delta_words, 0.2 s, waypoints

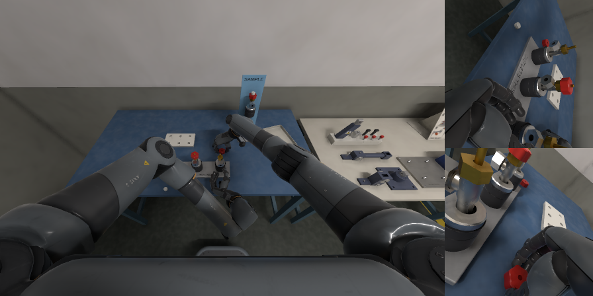R -3 680 512, 0 100 0, -100 0 8, 29, tips 16 23 123, 25 68 124, 6 69 124, -13 40 61. L -10 605 328, 0 1 100, 73 -69 0, 39, tips 17 -19 123, 26 -75 125, 6 -75 124, -13 -40 67. Base. Head 0 52. Camera 697, 0 79 62, 100 0 0

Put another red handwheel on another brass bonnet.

R up 9 close 15t501514497i499492498m500492498r500500497 L right 0 close 1t500500500i500500500m500500500r500500500 B500500500
